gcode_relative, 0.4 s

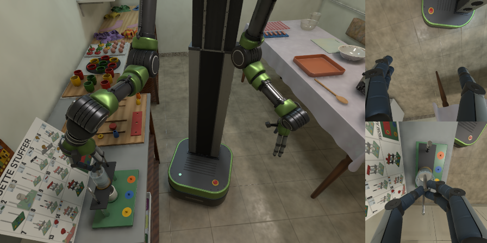R 636 -274 245, -3 2 -100, -48 88 3, 0, tips 0 -10 145, 12 9 147, -12 3 145. L 170 390 24, 0 0 -100, -100 0 0, 126, tips 0 75 145, 12 -74 147, -12 -74 147. Base. Camera 906 117 809, -68 -20 -70, -26 96 -2

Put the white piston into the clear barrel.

T1 G91 G1 X-0.7 Y0.5 Z-3.4
